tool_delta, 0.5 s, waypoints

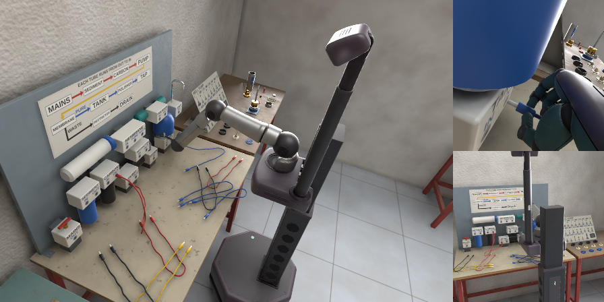R -149 1112 1435, -23 88 42, 31 -34 89, 0, tips 19 36 106, 18 58 109, 7 45 63, -11 42 56, -22 42 51. Base. Camera 1161, 9 62 78, 99 -14 0

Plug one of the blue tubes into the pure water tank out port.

R508501503500500500500t504527477i510465467m500500500r501499500l501499501 B500499500
